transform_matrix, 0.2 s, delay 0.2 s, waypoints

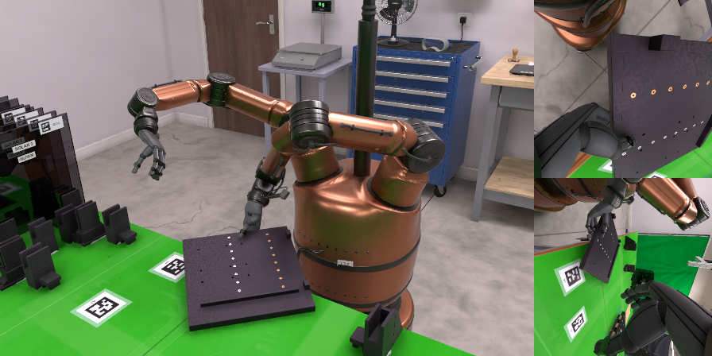R 439 -422 234, 67 0 -74, 1 100 1, 71, tips 13 -2 104, 18 81 105, 3 81 105, -11 81 102. L 349 -185 55, 99 8 -12, 11 11 99, 1, tips 13 -33 104, 18 -46 105, 6 -47 105, -10 -58 102. Camera 1243 542 768, -74 -52 -42, -56 83 -4
right matrix: -0.745 0.009 0.667 0.439 0.015 1.000 0.004 -0.422 -0.667 0.013 -0.745 0.234; gripper: 0.071; thumb: 0.013 -0.002 0.104; index: 0.018 0.081 0.105; middle: 0.003 0.081 0.105; ring: -0.011 0.081 0.102
left matrix: -0.087 0.107 0.990 0.349 0.991 0.107 0.076 -0.185 -0.098 0.988 -0.115 0.055; gripper: 0.001; thumb: 0.013 -0.033 0.104; index: 0.018 -0.046 0.105; middle: 0.006 -0.047 0.105; ring: -0.010 -0.058 0.102

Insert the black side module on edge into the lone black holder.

right matrix: -0.745 0.009 0.667 0.438 0.015 1.000 0.003 -0.422 -0.667 0.012 -0.745 0.235; thumb: 0.013 -0.004 0.104; middle: 0.003 0.080 0.105
left matrix: -0.129 0.316 0.940 0.370 0.947 0.321 0.022 -0.166 -0.294 0.893 -0.341 0.139; gripper: 0.000; thumb: 0.018 -0.064 0.087; index: 0.017 -0.028 0.095; middle: 0.004 -0.035 0.099; ring: -0.010 -0.055 0.101
